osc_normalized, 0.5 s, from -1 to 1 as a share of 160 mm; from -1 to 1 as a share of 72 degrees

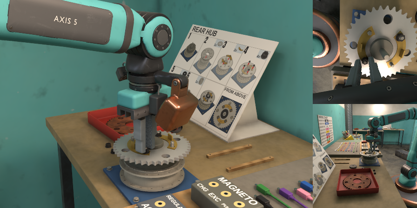R 499 139 106, -1 0 -100, 93 36 -1, 18. Base. Camera 180 -513 438, 44 84 -32, 89 -46 0

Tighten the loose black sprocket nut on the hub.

[-0.001, 0.004, -0.015, 0.004, -0.003, 0.346, 0.67, 0.000, 0.000, 0.000]
